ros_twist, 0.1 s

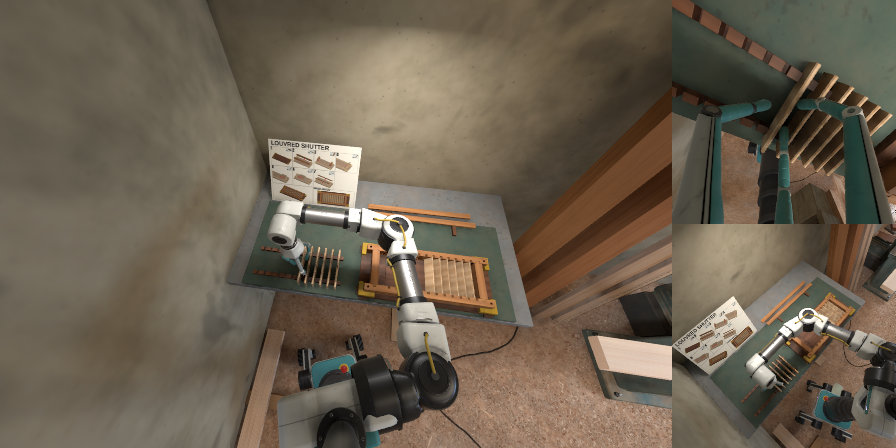R 505 47 48, -2 -8 -100, -35 -93 8, 46, tips 0 -29 199, 25 15 199, -26 15 200. Base. Camera 120 -19 997, 49 -11 -86, -21 -98 0

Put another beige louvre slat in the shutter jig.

twist: {linear: {x: 0.000, y: 0.000, z: 0.000}, angular: {x: 0.00, y: 0.00, z: 0.00}}
gripper: {position: 0.028}
thumb: {thumb_x: 0.000, thumb_y: 0.055, thumb_z: 0.005}
index: {index_x: -0.039, index_y: -0.025, index_z: 0.000}
middle: {middle_x: 0.044, middle_y: -0.025, middle_z: 0.000}
cmd_vel: {linear: {x: 0.000, y: 0.000}, angular: {z: 0.00}}
